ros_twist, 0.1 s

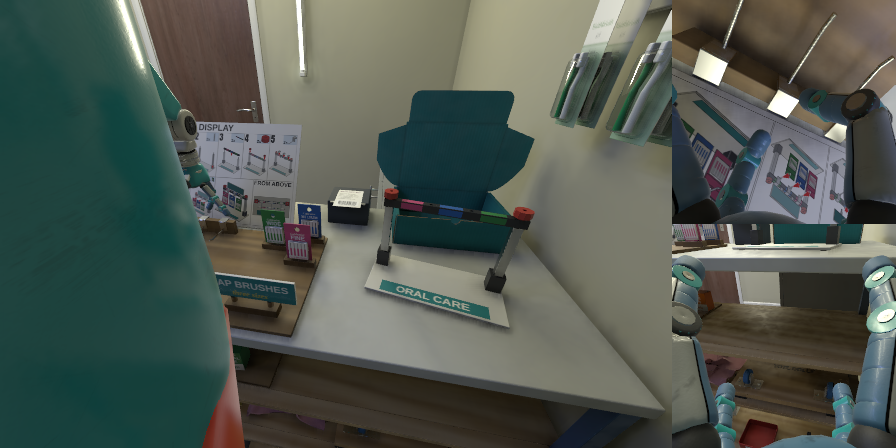R 301 -62 815, 48 88 5, 62 -30 -73, 126, tips 0 -73 123, 72 0 123, 0 72 123, -72 0 123. L 143 774 923, 0 2 -100, -84 -54 -1, 35, tips 0 24 123, 96 0 109, 0 -24 123, -96 0 108. Base. Head 57 30. Camera 124 76 1226, 47 73 -50, 84 -54 0

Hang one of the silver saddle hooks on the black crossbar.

right_twist: {linear: {x: 0.000, y: 0.000, z: 0.000}, angular: {x: 0.00, y: 0.00, z: 0.00}}
right_gripper: {position: 0.126}
right_thumb: {thumb_x: 0.000, thumb_y: 0.000, thumb_z: 0.000}
right_index: {index_x: 0.000, index_y: 0.000, index_z: 0.000}
right_middle: {middle_x: 0.000, middle_y: 0.000, middle_z: 0.000}
right_ring: {ring_x: 0.000, ring_y: 0.000, ring_z: 0.000}
left_twist: {linear: {x: 0.001, y: -0.003, z: -0.076}, angular: {x: -0.06, y: -0.01, z: 0.04}}
left_gripper: {position: 0.035}
left_thumb: {thumb_x: 0.000, thumb_y: 0.000, thumb_z: 0.000}
left_index: {index_x: 0.000, index_y: 0.000, index_z: 0.000}
left_middle: {middle_x: 0.000, middle_y: 0.000, middle_z: 0.000}
left_ring: {ring_x: 0.000, ring_y: 0.000, ring_z: 0.000}
cmd_vel: {linear: {x: 0.000, y: 0.000}, angular: {z: 0.00}}
head: {pan: 0.00, tilt: 0.00}
